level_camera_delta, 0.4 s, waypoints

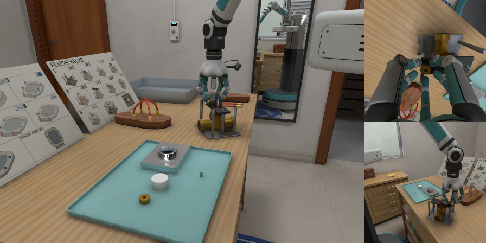R 117 255 950, 0 100 0, -66 0 -75, 36, tips 0 -26 146, 25 -8 146, 15 21 147, -15 21 147, -25 -8 147. Base. Camera 372, 0 35 94, 100 1 0

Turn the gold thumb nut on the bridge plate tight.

R500504500500444501489t500506500i494502501m496495500r504494500l507502500 B499500500
